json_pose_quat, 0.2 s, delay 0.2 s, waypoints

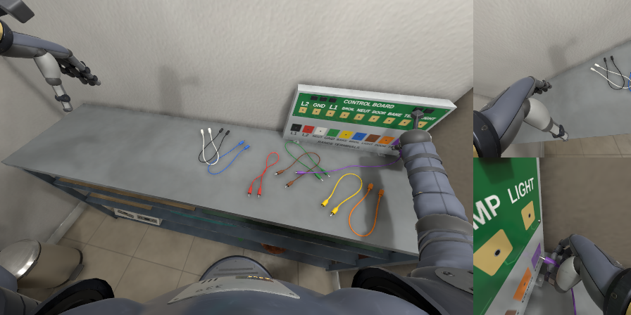R 559 -734 65, 52 -16 -84, -29 -96 0, 2, tips 19 34 107, 19 56 109, 6 46 62, -10 43 55, -22 42 50. L 507 366 388, 0 0 -100, -100 0 0, 96, tips 15 12 123, 21 -106 124, 4 -106 125, -13 -107 122, -28 -104 102. Base. Head -2 52. Camera 126 -3 596, 62 -2 -79, -3 -100 0
{"right": {"position": [0.559, -0.734, 0.065], "rotation": [0.042, 0.948, -0.139, 0.282], "gripper": 0.002, "thumb": [0.019, 0.034, 0.107], "index": [0.019, 0.056, 0.109], "middle": [0.006, 0.046, 0.062], "ring": [-0.010, 0.043, 0.055], "little": [-0.022, 0.042, 0.050]}, "left": {"position": [0.507, 0.366, 0.388], "rotation": [0.000, 0.707, -0.707, 0.000], "gripper": 0.096, "thumb": [0.015, 0.012, 0.123], "index": [0.021, -0.106, 0.124], "middle": [0.004, -0.106, 0.125], "ring": [-0.013, -0.107, 0.122], "little": [-0.028, -0.104, 0.102]}, "base": [0.000, 0.000, 0.000], "head": [-0.033, 0.903]}

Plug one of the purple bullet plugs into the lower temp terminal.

{"right": {"position": [0.565, -0.736, 0.065], "rotation": [0.043, 0.948, -0.140, 0.282], "gripper": 0.000, "thumb": [0.019, 0.049, 0.098], "index": [0.022, 0.041, 0.099], "ring": [-0.010, 0.044, 0.055]}, "left": {"position": [0.507, 0.367, 0.388]}}
